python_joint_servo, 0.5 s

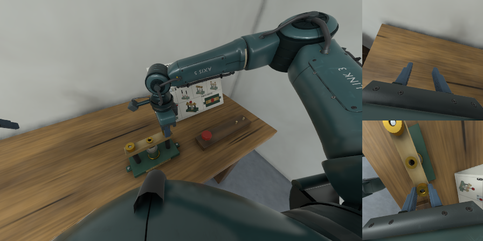R joints 107 16 -108 102 -77 73 160, 405 -10 141, 1 1 -100, 98 21 1, 28. L joints 127 95 -119 114 -112 71 42, 450 497 206, 55 19 -81, 34 -94 1, 50. Torso joints 369. Base. Head -11 46. Camera 109 -14 498, 68 -13 -72, -18 -98 0
right.servo_j([1.872, 0.276, -1.893, 1.782, -1.335, 1.279, 2.788])
right.gripper.move(0.028)
left.servo_j([2.223, 1.656, -2.083, 1.988, -1.962, 1.235, 0.733])
left.gripper.move(0.050)
torso.move(0.369)
base.move(0.000, 0.000, 0.000)
head.move(-0.184, 0.805)

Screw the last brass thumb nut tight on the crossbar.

right.servo_j([1.874, 0.281, -1.894, 1.786, -1.334, 1.280, 2.795])
right.gripper.move(0.039)
left.servo_j([2.223, 1.656, -2.084, 1.988, -1.962, 1.234, 0.733])
head.move(-0.183, 0.804)
